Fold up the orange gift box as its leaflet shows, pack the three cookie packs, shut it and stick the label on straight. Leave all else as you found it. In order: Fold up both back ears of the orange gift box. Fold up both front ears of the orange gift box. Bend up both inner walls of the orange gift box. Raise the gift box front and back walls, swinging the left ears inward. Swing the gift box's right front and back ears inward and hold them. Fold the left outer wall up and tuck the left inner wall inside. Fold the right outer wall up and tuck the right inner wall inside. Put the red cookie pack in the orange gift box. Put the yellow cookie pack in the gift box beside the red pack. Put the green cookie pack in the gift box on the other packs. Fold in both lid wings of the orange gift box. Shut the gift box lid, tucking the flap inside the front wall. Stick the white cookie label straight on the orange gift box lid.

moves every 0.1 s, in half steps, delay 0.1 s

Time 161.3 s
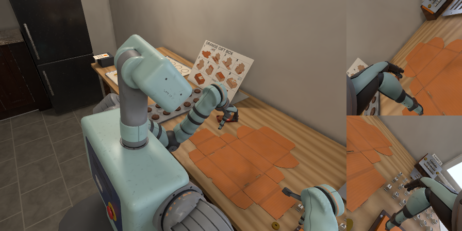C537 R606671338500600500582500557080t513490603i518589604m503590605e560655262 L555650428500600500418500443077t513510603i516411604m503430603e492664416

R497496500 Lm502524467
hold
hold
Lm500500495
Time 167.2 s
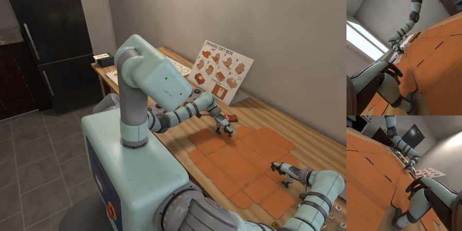C537 R603688386483594530454466582030t513510591i513568592m505537563e569657308 L561688448521594473440534573030t513490591i513432592m505463563e479660440

R495506503 L500506497
R498496499t499500500 L498496499t499500500
hold
hold
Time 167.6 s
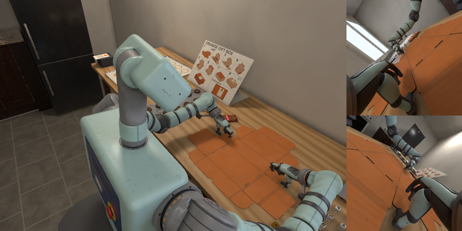C537 R603689386483594529454466582030t513510591i513568592m505537563e569657308 L561688448521594474440534573030t513490591i513432592m505463563e479660439

hold
hold
hold
R491498505503498500500t501500500 L499498494500502497500
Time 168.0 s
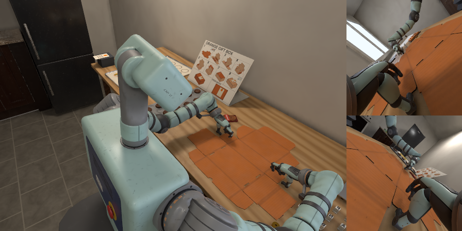C537 R603689387483594529454466582030t512510591i513568592m505537563e569657308 L561689448521594474440534573030t512490591i513432592m505463563e479660440

R488498511501498498500 L503498490501502498500
R490494510494500495500t500500499 L503494490506500505500
R492490507489502491500t500501500 L502490491511500509500
R493484505483500486500t500502499 L503486492518500512500t500498499
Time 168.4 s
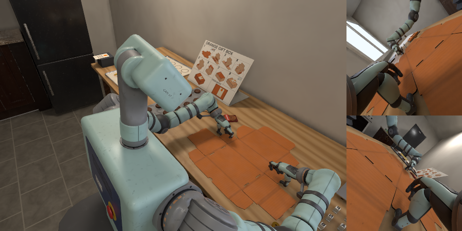C537 R602688388485595528453468582031t513509591i513568592m505537563e569657309 L562688447520595475440532574032t512492591i513432592m505463563e479660439

R492482507475500483500 L505482491525500517500
R490480510472500480500 L506480487528500520500t500497499
R488478511471500479500t500503499 L507478485528500520500t501497499
R488478516471500479500 L509480482529500521500
